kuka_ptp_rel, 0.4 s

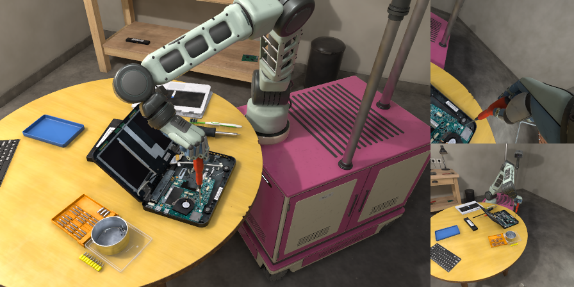R joints 116 -30 127 88 60 101 -130, 708 304 960, -7 11 -99, -72 69 12, 6, tips 14 33 104, 16 62 108, 5 42 54, -8 32 49, -18 32 45. Camera 917 862 1523, -32 -68 -66, -91 42 0

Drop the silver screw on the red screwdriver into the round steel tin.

PTP_REL {A1 -17.45, A2 11.16, A3 -13.27, A4 13.58, A5 4.62, A6 -29.80, A7 29.19}
GRIP(0.0)
